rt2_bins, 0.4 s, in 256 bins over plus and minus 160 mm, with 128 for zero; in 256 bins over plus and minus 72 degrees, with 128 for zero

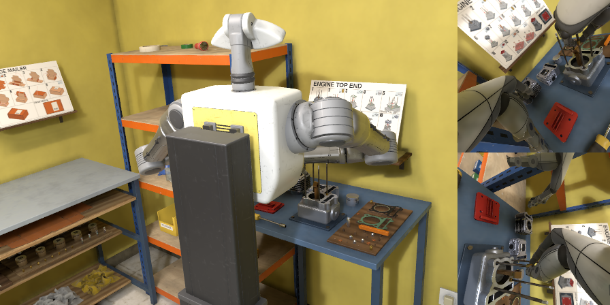R 505 83 207, 42 -45 -78, 73 68 0, 0, tips 17 40 135, 17 61 135, 7 48 72, -10 45 64. L 505 297 181, 0 0 -100, -91 41 0, 104, tips 9 10 133, 25 -112 135, 6 -113 135, -11 -113 131. Base. Camera -872 -707 817, 73 61 -31, 62 -78 -8

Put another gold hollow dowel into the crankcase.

0 127 129 117 117 117 129 255 128 128 128 128 128 128 128 128 128 128 128 128 128 128 128 128 128 128 0 128 128 128 128 128 128 128 128 128 128 128 128 128 128 128
